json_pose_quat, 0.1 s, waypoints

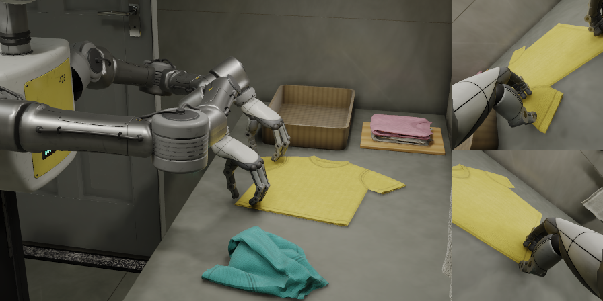R 541 104 24, 2 0 -100, 98 -18 2, 34, tips 15 26 134, 25 75 135, 6 76 135, -11 76 131. L 547 352 25, 2 0 -100, -98 18 -2, 39, tips 14 -23 134, 25 -79 135, 6 -79 135, -11 -79 131. Base. Camera 798 -1297 726, -20 90 -38, 98 21 0
{"right": {"position": [0.541, 0.104, 0.024], "rotation": [0.007, 0.769, 0.639, 0.007], "gripper": 0.034, "thumb": [0.015, 0.026, 0.134], "index": [0.025, 0.075, 0.135], "middle": [0.006, 0.076, 0.135], "ring": [-0.011, 0.076, 0.131]}, "left": {"position": [0.547, 0.352, 0.025], "rotation": [0.007, -0.639, 0.770, -0.006], "gripper": 0.039, "thumb": [0.014, -0.023, 0.134], "index": [0.025, -0.079, 0.135], "middle": [0.006, -0.079, 0.135], "ring": [-0.011, -0.079, 0.131]}, "base": [0.000, 0.000, 0.000]}

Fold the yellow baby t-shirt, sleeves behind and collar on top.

{"right": {"position": [0.540, 0.105, 0.016], "rotation": [0.007, 0.769, 0.639, 0.008], "gripper": 0.033, "thumb": [0.014, 0.026, 0.134], "index": [0.025, 0.076, 0.135], "middle": [0.006, 0.075, 0.135], "ring": [-0.011, 0.077, 0.131]}, "left": {"position": [0.546, 0.353, 0.017], "rotation": [0.008, -0.639, 0.769, -0.008], "gripper": 0.040}}
